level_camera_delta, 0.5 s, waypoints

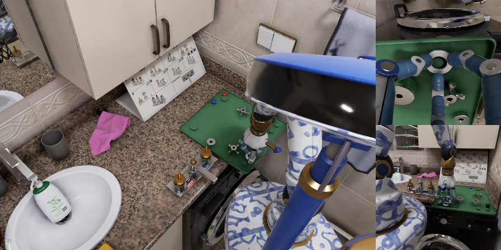R 258 1042 715, 0 100 0, -95 0 -30, 24, tips 0 -18 145, 19 11 145, -19 10 146. Base. Camera 1071, 1 77 64, 100 -1 0

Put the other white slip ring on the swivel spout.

R354409454500500500485t500506498i492495496m510496496 B500500500
